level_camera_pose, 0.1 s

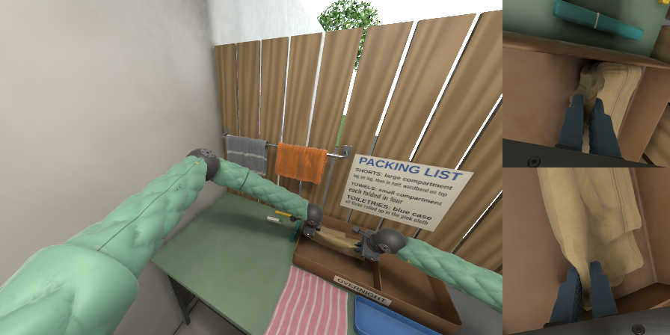R 491 696 523, -5 86 50, 45 -43 79, 11. L 304 696 626, 21 90 37, 44 -43 79, 8. Base. Camera 819, 0 46 89, 100 1 0
R623674381495586550545457579011 L576674407521590537544457579008 B500500500

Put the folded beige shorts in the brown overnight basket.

R621677377492590544546464581005 L574677403518593531546464581005
